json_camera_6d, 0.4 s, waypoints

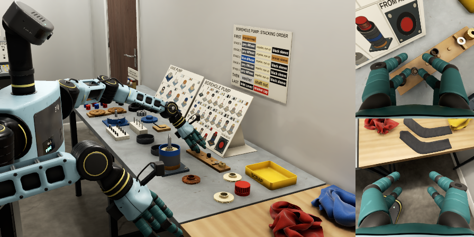R -25 226 832, 61 68 40, 27 29 -92, 56, tips 19 -36 131, 19 36 131, -19 36 131, -19 -36 131. L 101 126 1807, 64 74 20, -5 30 -95, 27, tips 19 22 131, 19 -22 131, -19 -15 131, -19 15 131. Base. Camera 708, 0 -95 -30
{"right": {"position": [-0.025, 0.226, 0.832], "rotation": [0.740, -0.673, 0.006, 0.274, 0.293, -0.916], "gripper": 0.056, "thumb": [0.019, -0.036, 0.131], "index": [0.019, 0.036, 0.131], "middle": [-0.019, 0.036, 0.131], "ring": [-0.019, -0.036, 0.131]}, "left": {"position": [0.101, 0.126, 1.807], "rotation": [0.767, -0.600, -0.226, -0.045, 0.300, -0.953], "gripper": 0.027, "thumb": [0.019, 0.022, 0.131], "index": [0.019, -0.022, 0.131], "middle": [-0.019, -0.015, 0.131], "ring": [-0.019, 0.015, 0.131]}, "base": [0.000, 0.000, 0.000]}

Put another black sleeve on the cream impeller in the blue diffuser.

{"right": {"position": [-0.025, 0.226, 0.832], "rotation": [0.740, -0.673, 0.005, 0.274, 0.293, -0.916], "gripper": 0.057, "thumb": [0.019, -0.037, 0.131], "index": [0.019, 0.037, 0.131], "middle": [-0.019, 0.037, 0.131], "ring": [-0.019, -0.036, 0.131]}, "left": {"position": [0.094, 0.093, 1.786], "rotation": [0.768, -0.599, -0.229, -0.050, 0.300, -0.953], "gripper": 0.028, "thumb": [0.019, 0.022, 0.131], "index": [0.019, -0.022, 0.131], "middle": [-0.019, -0.002, 0.126], "ring": [-0.019, 0.000, 0.125]}, "base": [0.000, 0.000, 0.000]}
